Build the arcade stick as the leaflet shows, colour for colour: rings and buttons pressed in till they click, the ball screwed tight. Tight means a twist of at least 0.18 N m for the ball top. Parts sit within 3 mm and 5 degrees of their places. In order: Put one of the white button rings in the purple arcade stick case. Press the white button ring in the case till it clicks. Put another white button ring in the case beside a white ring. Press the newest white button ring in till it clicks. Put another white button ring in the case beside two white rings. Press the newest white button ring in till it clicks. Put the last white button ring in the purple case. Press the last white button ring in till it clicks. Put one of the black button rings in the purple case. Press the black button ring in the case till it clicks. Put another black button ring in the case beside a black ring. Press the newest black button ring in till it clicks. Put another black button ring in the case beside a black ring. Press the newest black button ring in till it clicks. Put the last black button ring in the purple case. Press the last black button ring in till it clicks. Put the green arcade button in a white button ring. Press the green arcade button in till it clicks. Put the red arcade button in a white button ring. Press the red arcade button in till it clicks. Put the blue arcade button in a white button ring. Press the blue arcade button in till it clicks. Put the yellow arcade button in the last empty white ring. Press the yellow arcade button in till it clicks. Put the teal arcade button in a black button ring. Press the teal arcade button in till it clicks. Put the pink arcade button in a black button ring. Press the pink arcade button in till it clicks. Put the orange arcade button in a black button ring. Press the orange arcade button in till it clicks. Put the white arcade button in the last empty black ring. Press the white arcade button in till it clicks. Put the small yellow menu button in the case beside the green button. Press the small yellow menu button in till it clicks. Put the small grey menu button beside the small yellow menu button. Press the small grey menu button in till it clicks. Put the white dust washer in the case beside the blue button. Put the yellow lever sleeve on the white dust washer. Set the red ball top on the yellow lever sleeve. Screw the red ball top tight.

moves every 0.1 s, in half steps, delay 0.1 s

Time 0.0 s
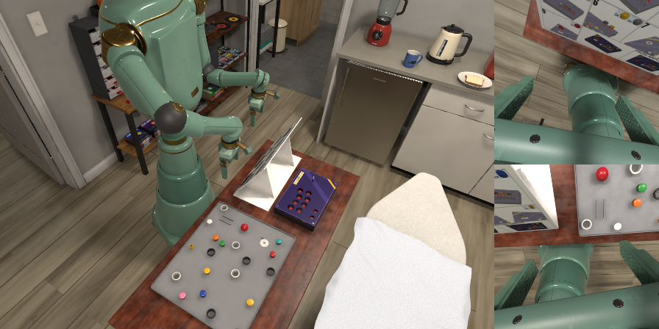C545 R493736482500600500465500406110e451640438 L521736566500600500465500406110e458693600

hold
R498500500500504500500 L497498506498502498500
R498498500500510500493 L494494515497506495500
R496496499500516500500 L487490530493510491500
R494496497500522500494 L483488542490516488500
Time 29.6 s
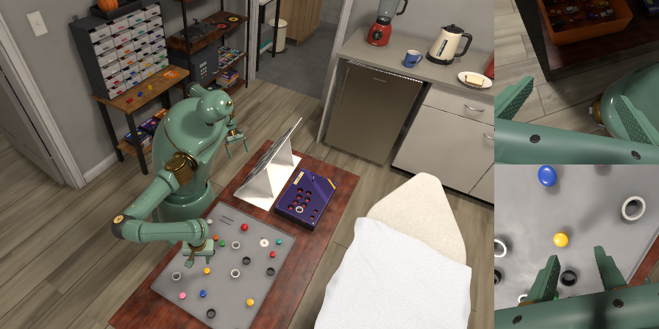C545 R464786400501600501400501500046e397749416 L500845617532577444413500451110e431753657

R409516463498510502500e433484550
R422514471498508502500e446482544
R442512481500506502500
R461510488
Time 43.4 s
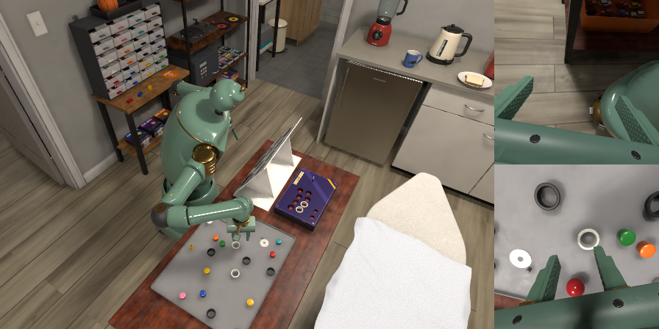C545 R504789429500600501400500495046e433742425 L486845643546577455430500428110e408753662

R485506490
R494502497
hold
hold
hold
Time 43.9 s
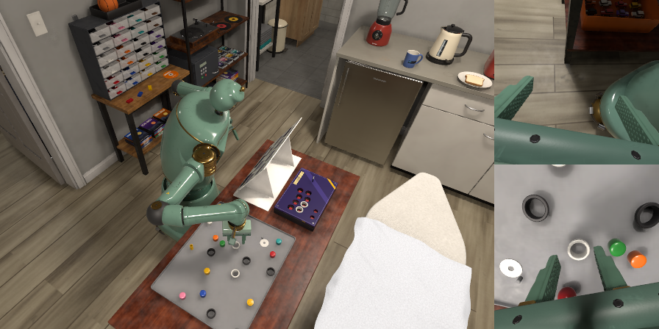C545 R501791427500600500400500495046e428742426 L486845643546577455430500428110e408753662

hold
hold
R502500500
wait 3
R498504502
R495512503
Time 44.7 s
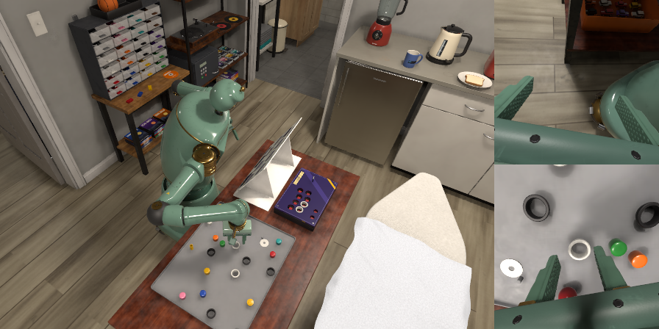C545 R501791427500600500400500495046e429742426 L486845643546577455430500428110e408753662

R495518505
R495520503
R496522501
R498520502e496510501
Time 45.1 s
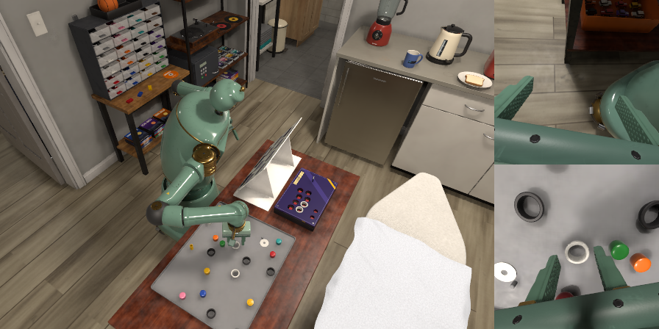C545 R500795428500600500400500495046e428742427 L486845643546577455430500428110e408753662

R500516502
R500510500
R500506498
hold
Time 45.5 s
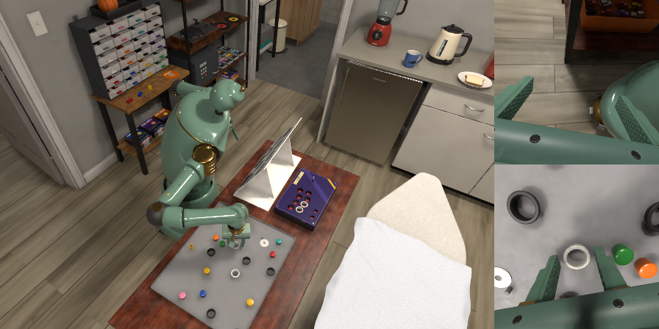C545 R500798428500600500400500495046e428743427 L486845643546577455430500428110e408753662

hold
R498498502500500500460
R498498502500500500460
R500500500500500500460
R500500500500500500490
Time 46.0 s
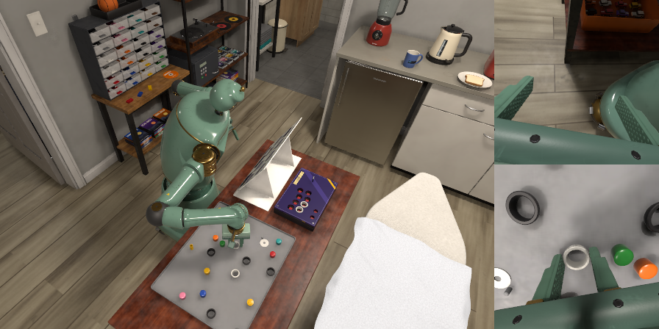C545 R500799428500600500400500495033e428743427 L486845643546577455430500428110e408753662

R500498500500500500490
R500492500500500500490
R500484500
R500470500
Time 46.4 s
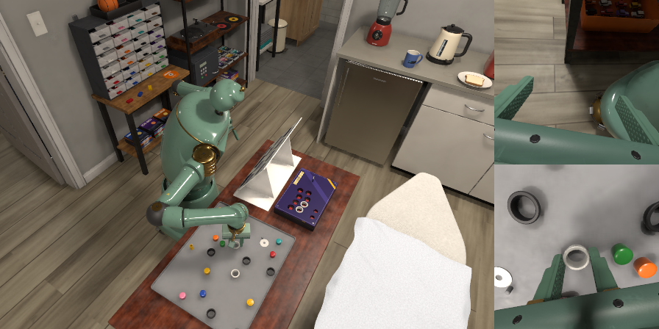C545 R500797428500600501400500495033e428743427 L486845643546577455430500428110e408753662

R498460500
R498458500
R500464500e502496498
R500480500e502502498
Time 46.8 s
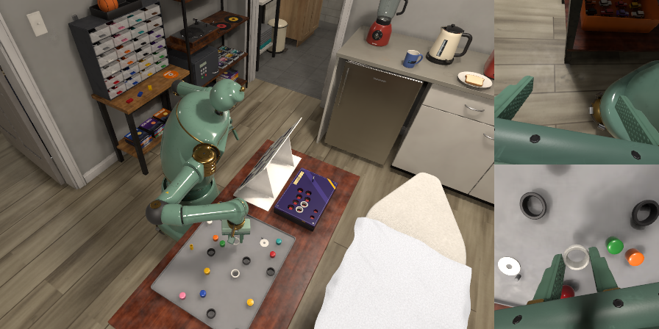C545 R500789428500600500400500495033e428741427 L486845643546577455430500428110e408753662

R500494500
hold
hold
R514492502
R530484505
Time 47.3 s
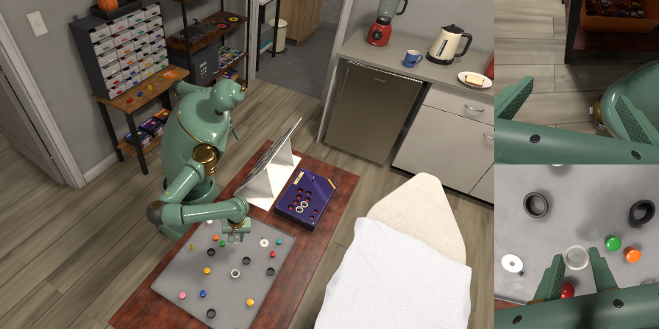C545 R500788428500600500400500495033e428741427 L486845643546577455430500428110e408753662

R548478514
R564474520
R580474531
R589478540
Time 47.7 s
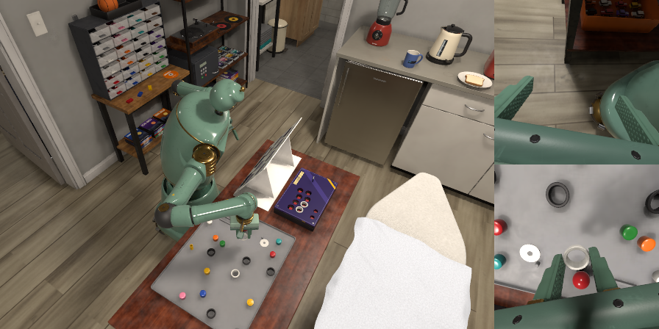C545 R510783431500600501400500495033e439740422 L486845643546577455430500428110e408753662

R592482547
R591484551
R589488555
R588492556e608504509
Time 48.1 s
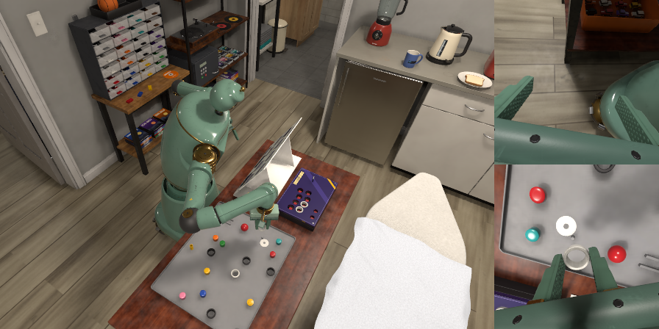C545 R529779440499600501400499495033e463742418 L486845643546577455430500428110e408753662

R588494558e603500516
R586496560
R583500564
R583502566
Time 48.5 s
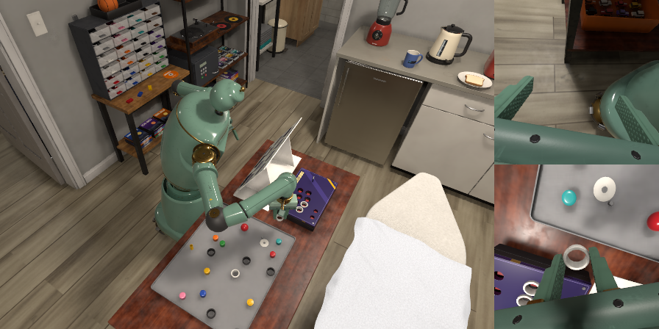C545 R548778453499600500400499495033e486742422 L486845643546577455430500428110e408753662

R579504565
R577506567
R576510571
R574514572501498496500
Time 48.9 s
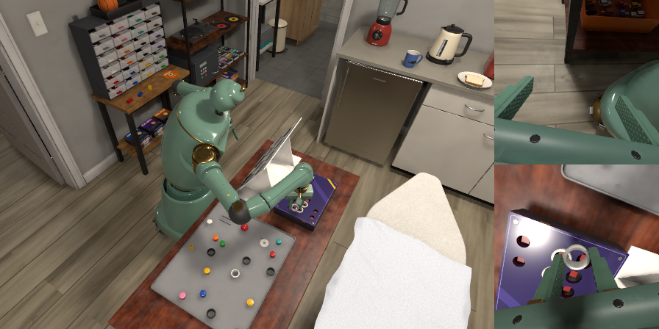C545 R566779468499600500400499495033e506742431 L486845643546577455430500428110e408753662

R562516567
R548514556
R532512541
R520510529
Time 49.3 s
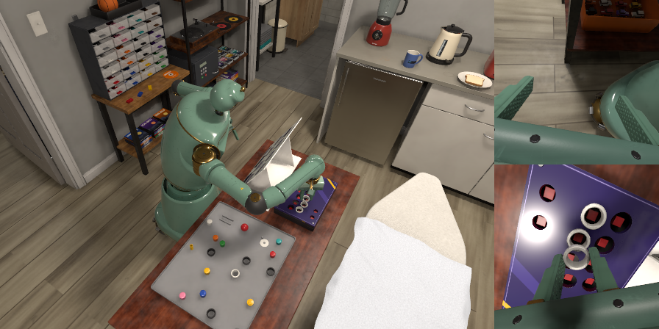C545 R580782482500600501400500494033e520743443 L486845643546577455430500428110e408753662

R508506513
R501500504500500500500
hold
hold
R500508498
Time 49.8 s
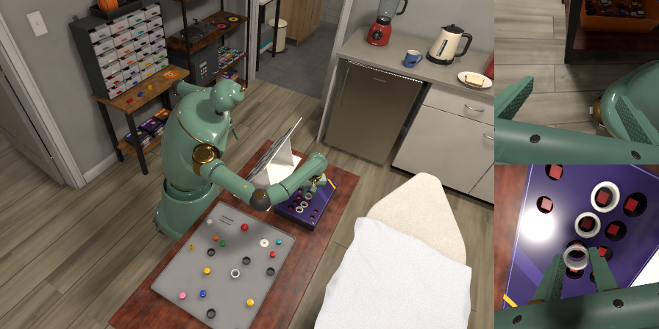C545 R582783486500600501400500494033e523744447 L486845643546577455430500428110e408753662

R500516500
R498516500
R498512500
R498508500
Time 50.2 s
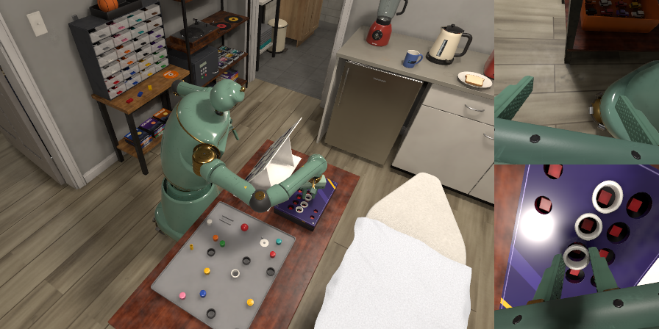C545 R582786486500600500400500494033e523745446 L486845643546577455430500428110e408753662

R500508500
R500506500
hold
R498502500
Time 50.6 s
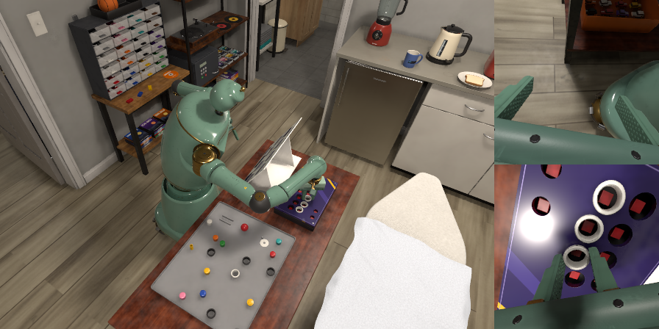C545 R582788486500600501400500494033e523747446 L486845643546577455430500428110e408753662

hold
hold
R500498500
R500498500500500500515
R500498500500500500505
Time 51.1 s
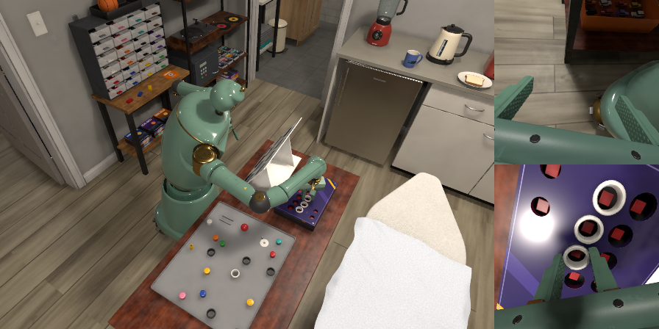C545 R582788486500600501400500494033e523747446 L486845643546577455430500428110e408753662

hold
hold
hold
R498492500
R498484500
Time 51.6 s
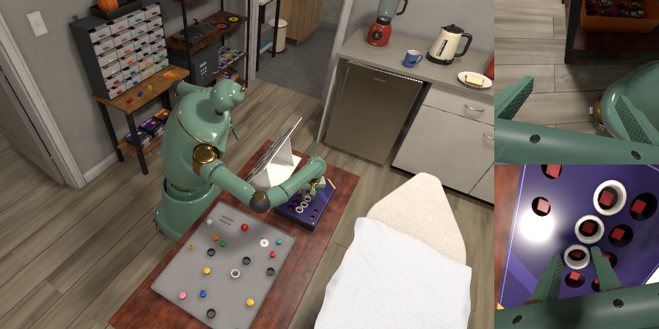C545 R582788486500600501400500494038e523747446 L486845643546577455430500428110e408753662

R500486500
R500492500
hold
hold
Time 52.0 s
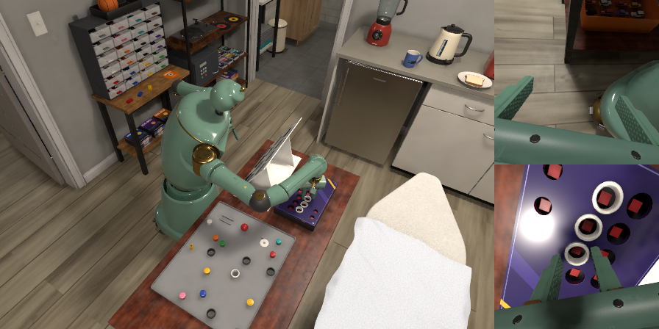C545 R582786486500600501400500494038e523745446 L486845643546577455430500428110e408753662

R500498500500500500478
hold
hold
hold
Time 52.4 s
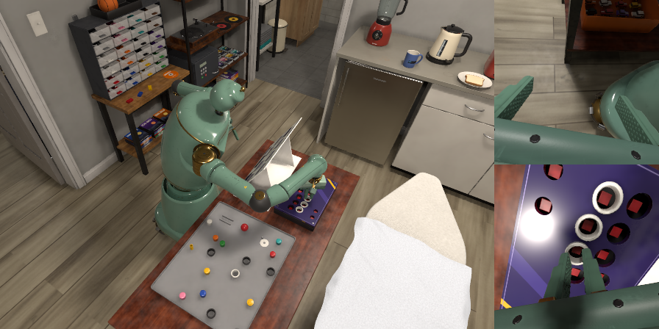C545 R582786486500600501400500494016e523745446 L486845643546577455430500428110e408753662

R498500502
R498506502
R500512500
R500516498
R498514500
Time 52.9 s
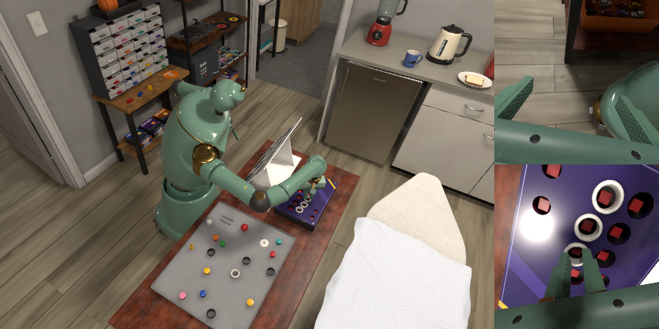C545 R582787486500600501400500494016e523746446 L486845643546577455430500428110e408753662

R498512500
hold
hold
R496500497
R491486491
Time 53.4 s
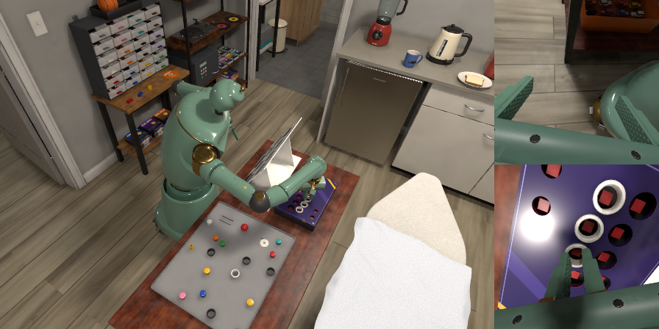C545 R582788486500600501400500494016e523746446 L486845643546577455430500428110e408753662

R474476472e476496474
R455474452
R441480436
R434484429500500500509
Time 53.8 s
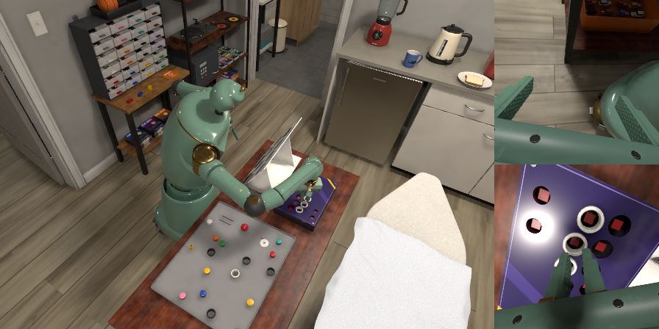C545 R576784479500600501400500494016e518745441 L486845643546577455430500428110e408753662

R429488424
R427490422500500502516
R427494422
R427496424500500502507
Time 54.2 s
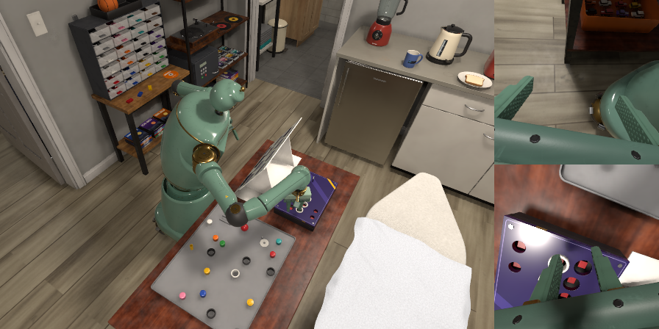C545 R561781462501600500400501494039e501744428 L486845643546577455430500428110e408753662

R427498424
R427500422
R429502422
R429502422
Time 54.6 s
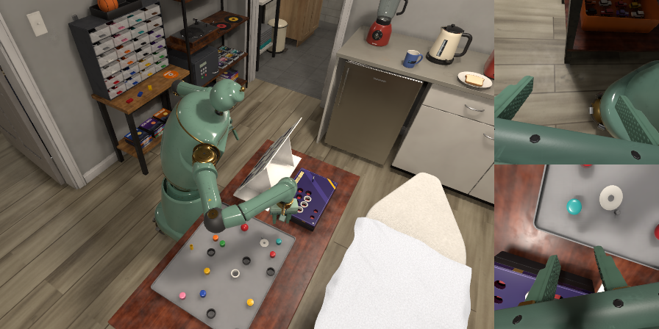C545 R545782446500600501400501494046e482743421 L486845643546577455430500428110e408753662

R427504422
R429506424
R429508422
R429508424
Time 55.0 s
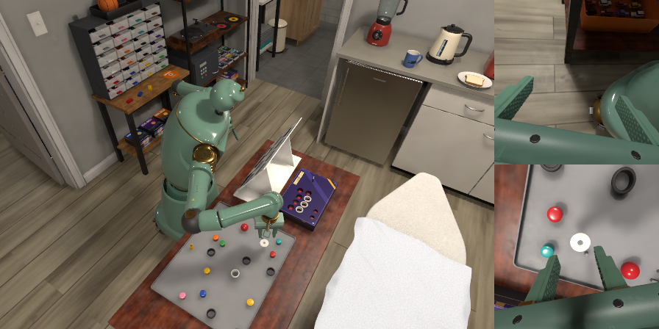C545 R530783429500600501400500494046e462742418 L486845643546577455430500428110e408753662

R427510424
R429514424
R431516424e439496515
R431518426e445500516
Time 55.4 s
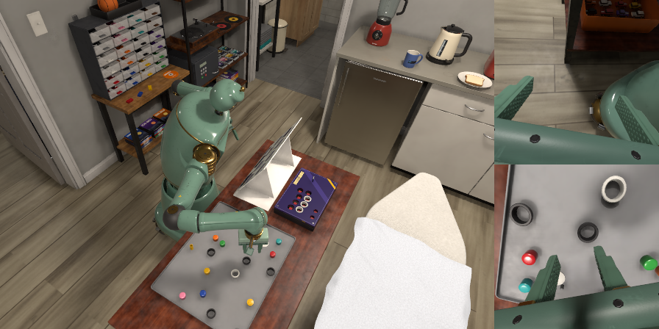C545 R515786412500600501400500494046e445740421 L486845643546577455430500428110e408753662

R439518436
R450518446
R464516460498500502500
R474512474
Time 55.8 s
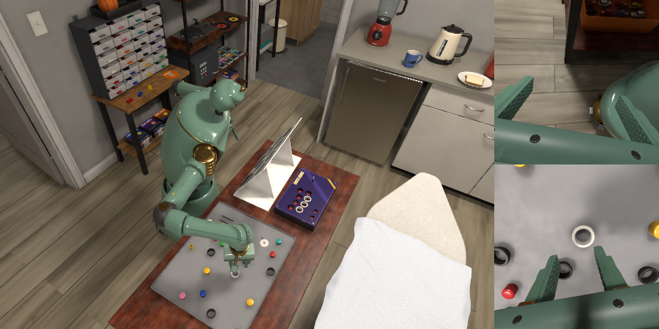C545 R503790399500600501400501494046e435739424 L486845643546577455430500428110e408753662

R486506488
hold
hold
R502512500
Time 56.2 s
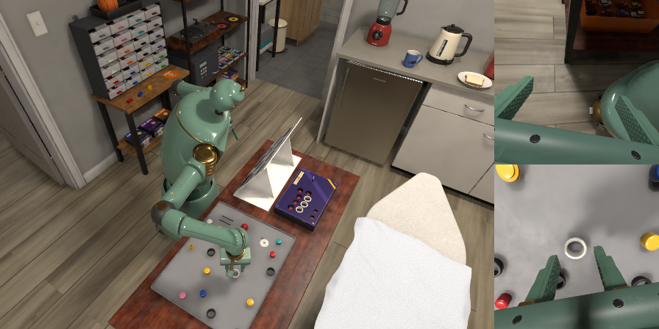C545 R500791397500600500400500494046e433739424 L486845643546577455430500428110e408753662

R502526500
R502530500
R500524500
R500518500e502512498
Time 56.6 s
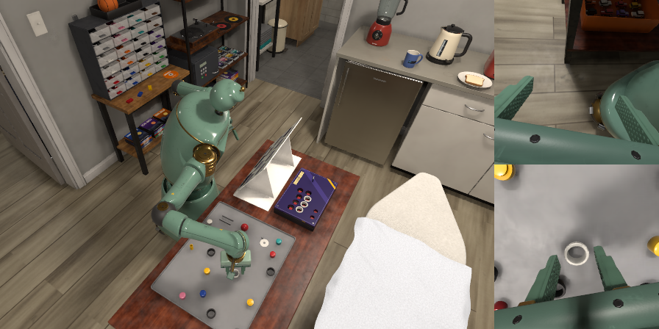C545 R501796397500600500400500494046e434740424 L486845643546577455430500428110e408753662

R500512500
R500506500
hold
hold
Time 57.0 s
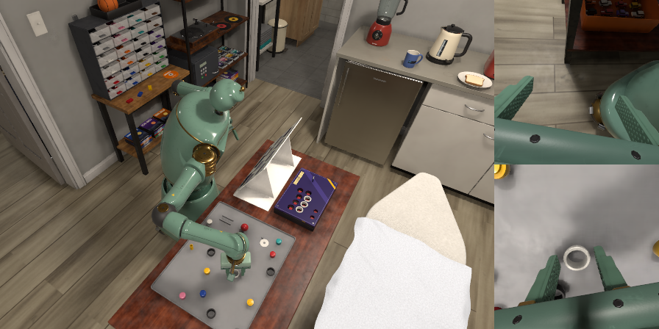C545 R501799397500600500400500494046e434741424 L486845643546577455430500428110e408753662

R500500500500498500460
R500500500500498500460
R500500500500500500461
hold
R498496500
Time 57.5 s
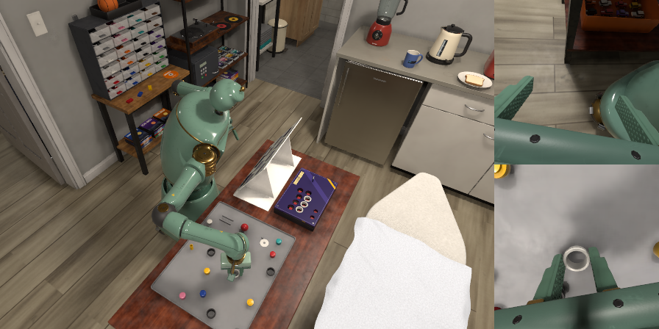C545 R501799397500600500400500493033e434741424 L486845643546577455430500428110e408753662

R498490500
R500482500
R500470500
R500460500
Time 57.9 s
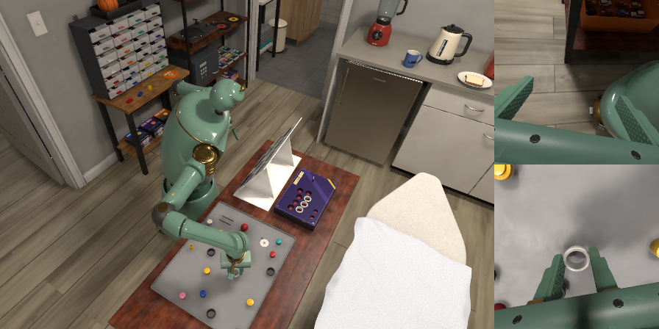C545 R501796397500600500400500493033e434741424 L486845643546577455430500428110e408753662

R500460500
R500466500
R500480500
R500492500
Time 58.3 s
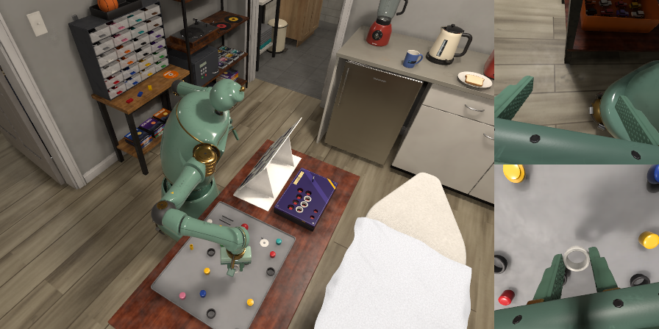C545 R501788396500600500400500493033e434738424 L486845643546577455430500428110e408753662

hold
hold
R508492511
R518484525
R534480542e519506493
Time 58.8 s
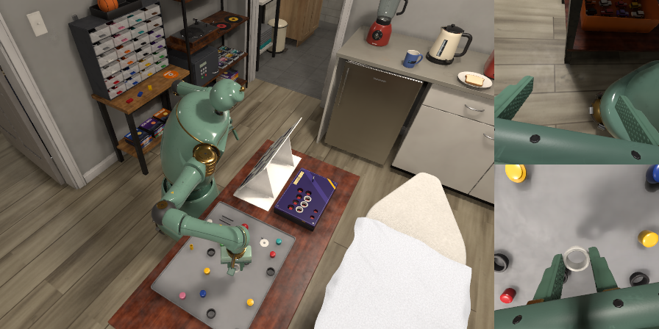C545 R502787397500600500400500493033e434738424 L486845643546577455430500428110e408753662

R546478556e530510489
R558476568
R565478577
R570484582
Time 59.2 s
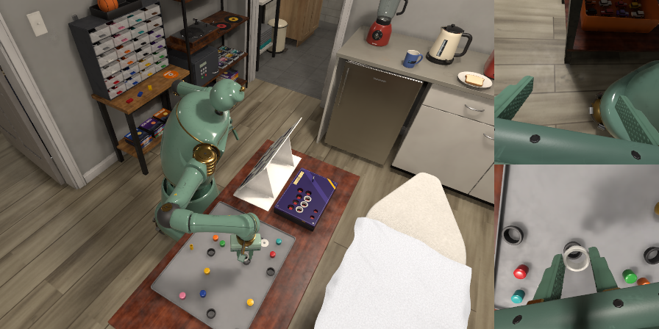C545 R511783409500600500400500493033e441739422 L486845643546577455430500428110e408753662

R570486582
R570488582
R570490584
R570494584
